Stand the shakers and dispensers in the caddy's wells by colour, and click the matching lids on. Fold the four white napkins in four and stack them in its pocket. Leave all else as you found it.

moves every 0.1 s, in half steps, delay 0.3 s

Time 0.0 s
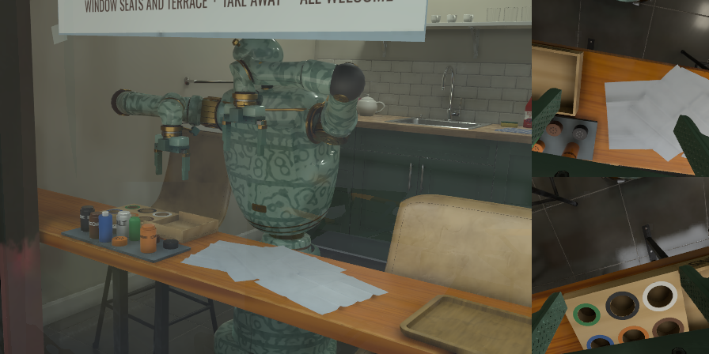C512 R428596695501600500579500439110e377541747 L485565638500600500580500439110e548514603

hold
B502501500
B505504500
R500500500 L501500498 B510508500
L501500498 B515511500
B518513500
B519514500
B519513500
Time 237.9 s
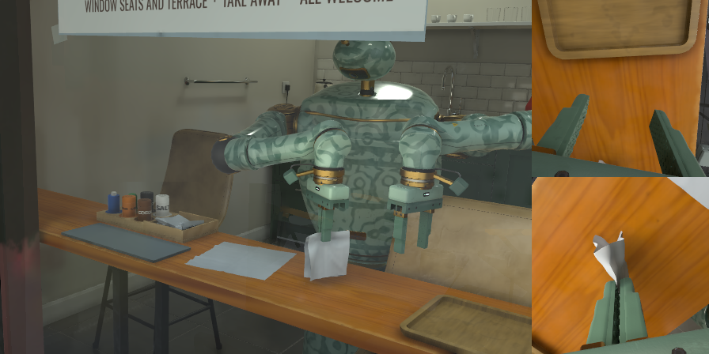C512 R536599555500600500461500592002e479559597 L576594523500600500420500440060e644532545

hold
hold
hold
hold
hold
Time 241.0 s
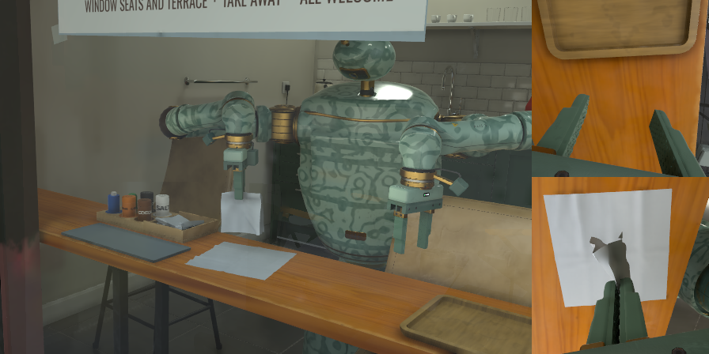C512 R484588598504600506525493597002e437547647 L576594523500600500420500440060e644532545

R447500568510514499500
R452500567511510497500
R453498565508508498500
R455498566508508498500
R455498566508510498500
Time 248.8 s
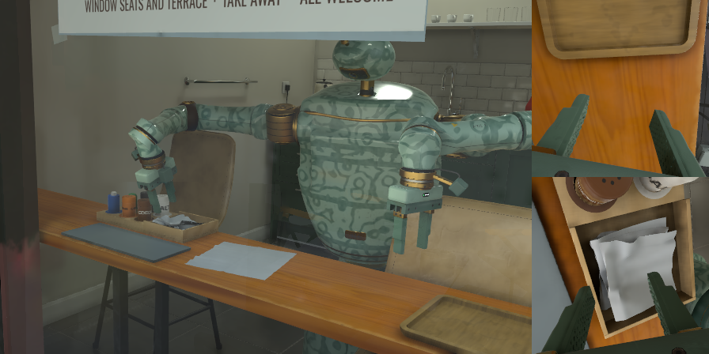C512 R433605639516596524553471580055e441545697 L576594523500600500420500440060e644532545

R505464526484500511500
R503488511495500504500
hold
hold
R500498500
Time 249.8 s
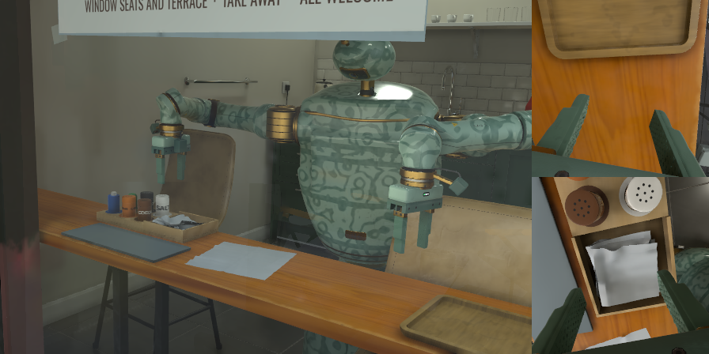C512 R434590649500600500555500583070e455545719 L576594523500600500420500440060e644532545

R521500457500494500500 B498491485
R525500452498492499500 B498489482
R527500448498492499500 B498488481
R527500444500492500500 B497488480
R532498440500490500500 B497487478
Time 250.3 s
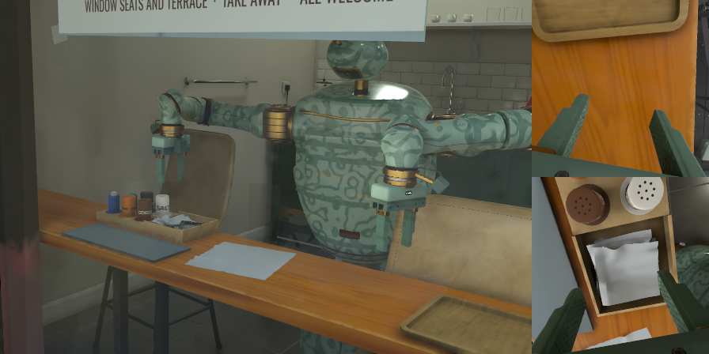C512 R434590649500600500555500583070e449544720 L567594525500600500418500443060e636532545

R534498441500490500500 B498486477
R530500439498490499500 B497486477
R531500437498490499500 B497486477
R532498440499492502500 B497487478
R531498441500492500500 B498488479
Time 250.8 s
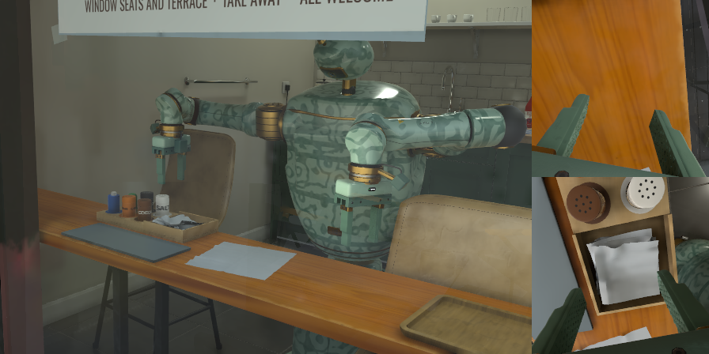C512 R435590648500600500555500584070e435545721 L547594532500600500413500451060e616532545

R529500445498492499500 B498488480
R525500452498492499500e481498451 B498489482
R522498460500494500500 B498490484
R520496463500494500500 B498492486
R517500473 B499494489
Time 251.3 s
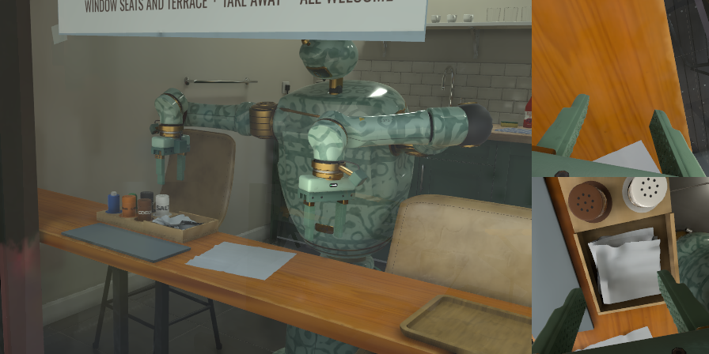C512 R435591648500600500555500584070e426546720 L531594539500600500409500458060e601532546

R513500478 B499495491
R508498486499498502500 B499496495
R503498495
hold
hold
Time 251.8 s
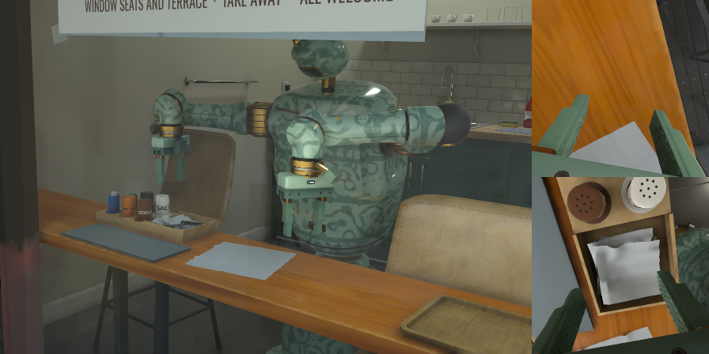C512 R435590648500600500555500583070e422546719 L522594543500600500408500461060e594532547

hold
hold
R519502476500498500496 L491504530500486500497
R539506451500496500492 L484510558500470500500
R545508441500496500500 L480514567500466500497
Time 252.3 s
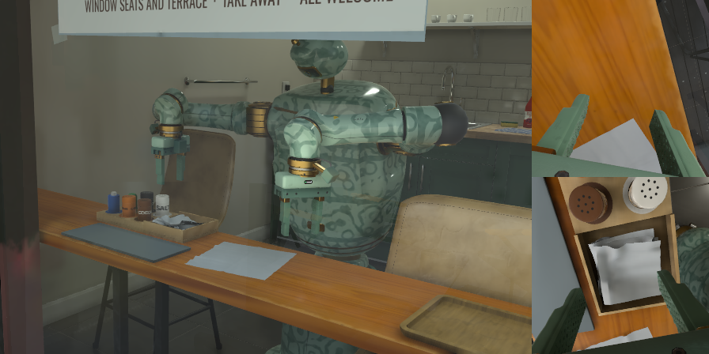C512 R435590648500600500555500584070e422546719 L522594544500600500408500462060e593532548

R545508441500496500497 L477512568500466500494
R544506443500496500500 L480512567501466498500
R544506443498496499496 L480512567503466499497
R545508441498496499500 L479512569502466501500
R547508442498496499497 L479512569502466501497
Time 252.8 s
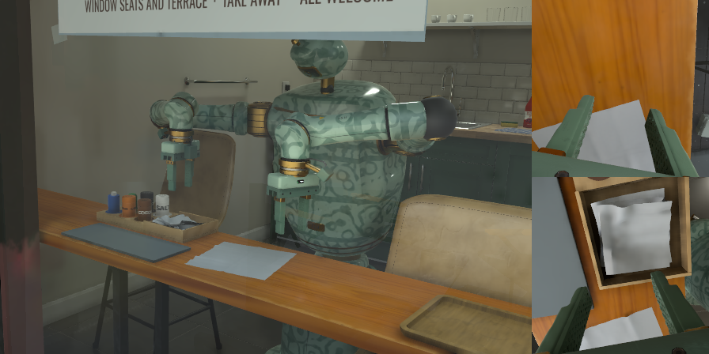C512 R445592635500600501552500585059e419547705 L516597559500600499421499438051e588530549

R547512446498494499500 L479512569502466501500
R544516450500492500497 L478512566501466498497
R544520450500492500500 L479512569501464498500
R544520450498492499496 L481510563502468501500
R543518451498492499500 L488506539502480501500
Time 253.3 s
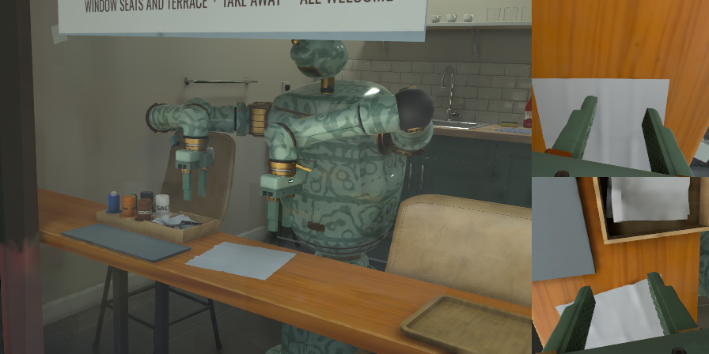C512 R457595620500600500548500588049e420547684 L510601577500600500445500417042e576526551

R543518451497492501497
R546520451497492501500
R542518453498492499500
R527510472 L502498501
hold
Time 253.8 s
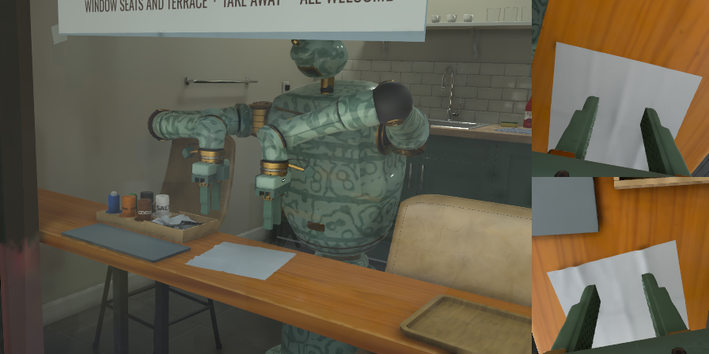C512 R470601605500600500540500591042e427551664 L507603587500600500462500408042e566523555

hold
hold
R500498500
hold
R500512500 L500514500
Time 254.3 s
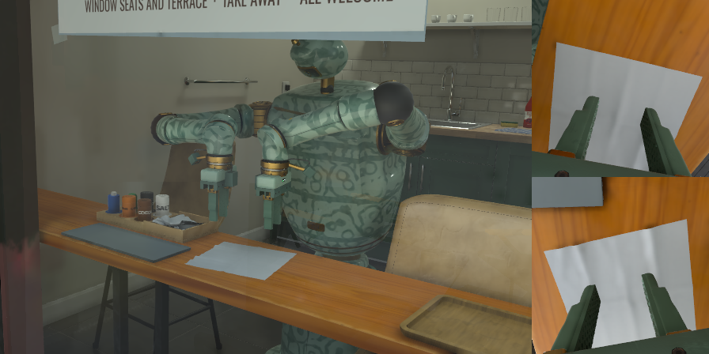C512 R473603601500600500539500592042e429553659 L507603587500600500462500408042e566523555

R500538500 L499538497
R498558499e506548501 L496556495
R499562497e508552502 L497560493
R498562499e508546502 L497560493
R498562499501500503500e510544503 L499560495
R498552499 L498552496
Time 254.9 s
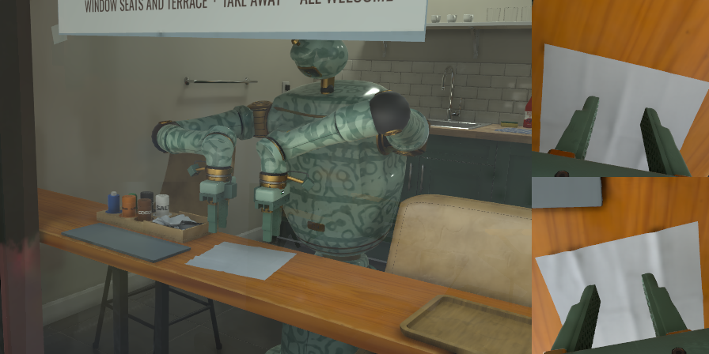C512 R473612601501600500538500592042e430558660 L506612586501600500462501408042e565528554

R500532500 L498532499
R501518503 L502518501
R501514503 L502514501
R500510500 L500512500
R500504500
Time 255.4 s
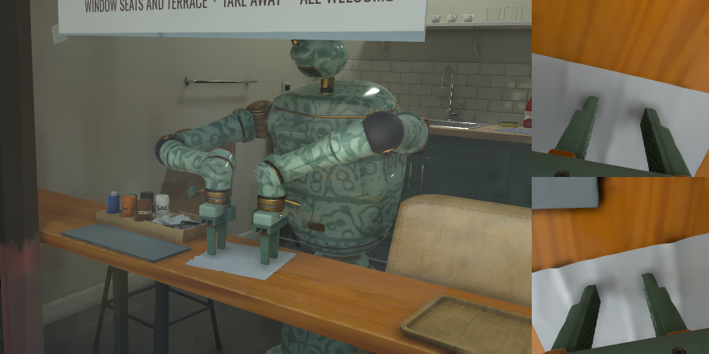C512 R473625600500600500538500592042e432569660 L506625585501600500462501408042e562538553

hold
hold
R500504500501500498490 L500504500500500500490
R500504500501500498490 L500504500500500500490
R502504501500500500493 L502504501502500501493
hold
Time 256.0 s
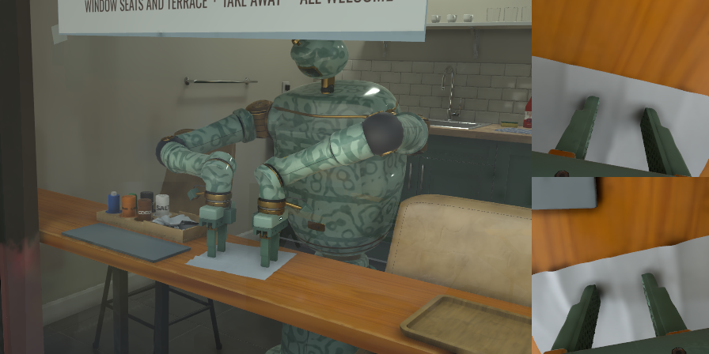C512 R473626600500600500538501592042e432570661 L506626585500600500462500408042e562539554

hold
hold
R500504500500500500490 L500504500501500498490
R500504500500500500490 L500504500501500498490
R499504502500500500496 L502504501500502500496
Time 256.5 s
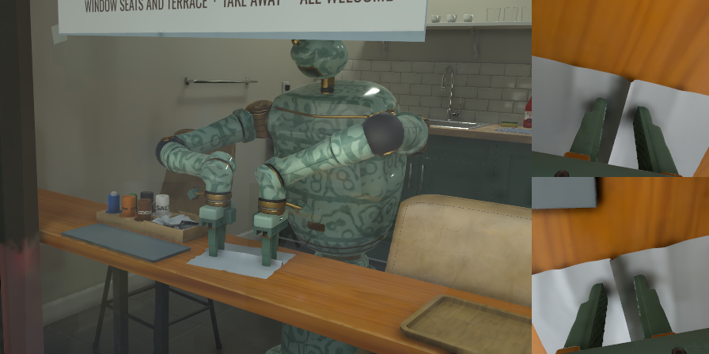C512 R473626600500600499538501592027e432570661 L506626585500600500462500408028e562539553

hold
hold
hold
R500504500502500501493 L502504501501500498493
R500504500502500501493 L502504501501500498493
R500504500500500500495 L500504500500500500495
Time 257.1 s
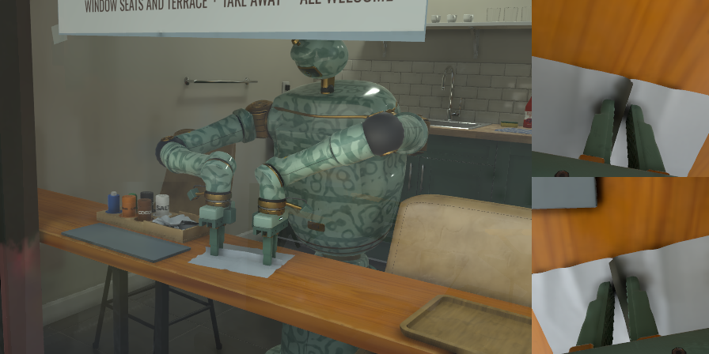C512 R473626600500600499538501592014e432570661 L506626585500600500461500408014e562539553

hold
hold
hold
hold
hold
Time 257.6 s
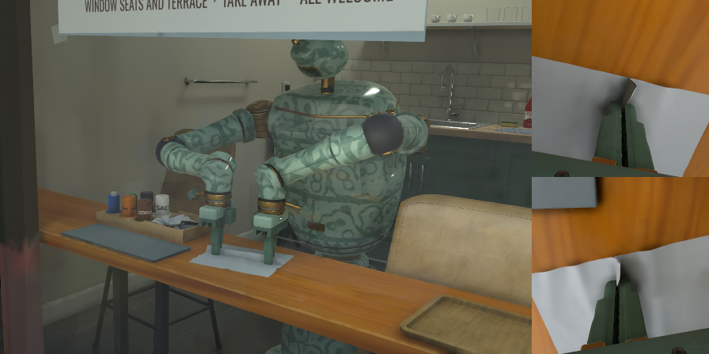C512 R473626600500600499538501592002e432570661 L506626585500600500461500408002e562539553

R502494504 L503492502
R503482507 L506482506
R505474508 L505474508
R506472509 L505472510
R510468515 L510468515
R514464520 L514464520
R516462524 L516462524
R516462524 L516464524
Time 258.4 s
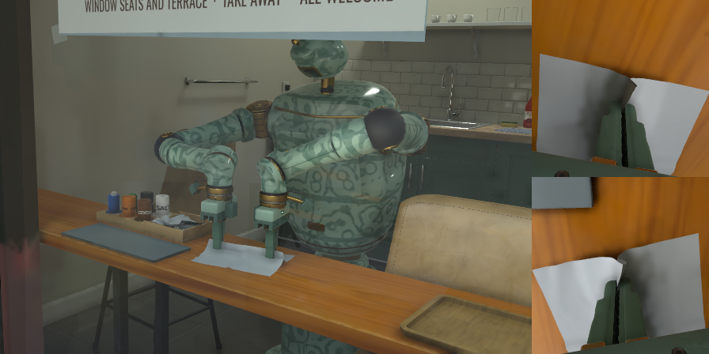C512 R474622602500600499538501592002e431567661 L507621587500600500461500408002e563536553

R514460523 L516464524
R514462523 L516462524
R515462525 L515460525
R515462525 L515462525
R516462524 L516464524
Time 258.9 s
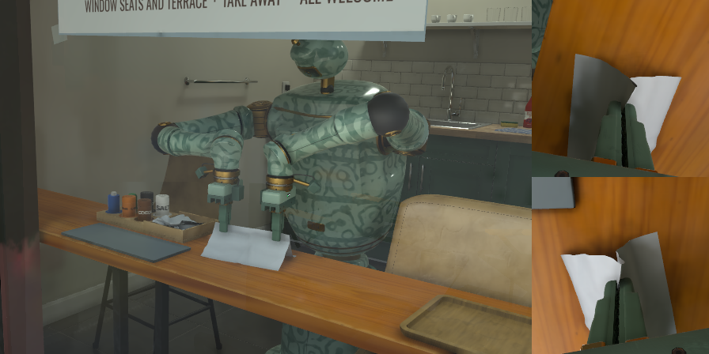C512 R477612608500600499539501592002e429559662 L510612593500600500461500408002e564528554

R515464521 L515466521
R511478513 L511478513
R503492507
hold
hold
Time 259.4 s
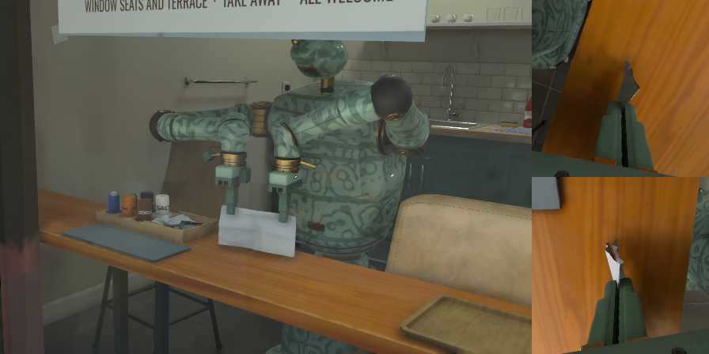C512 R481602614500600500539500592002e427550663 L514602599499600500461500408002e566520557

hold
hold
L499500502
hold
hold
